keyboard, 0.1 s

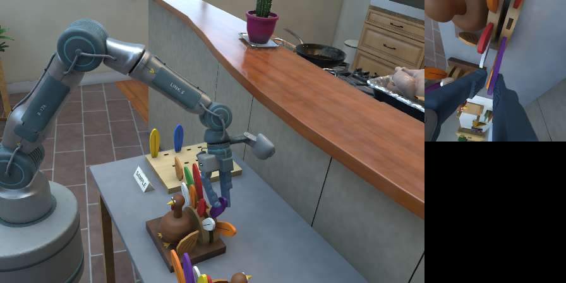R 96 715 858, 18 92 -34, 87 1 49, 18. Base. Camera 912, 4 52 86, 100 -9 0

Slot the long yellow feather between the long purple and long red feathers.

> d1 r10
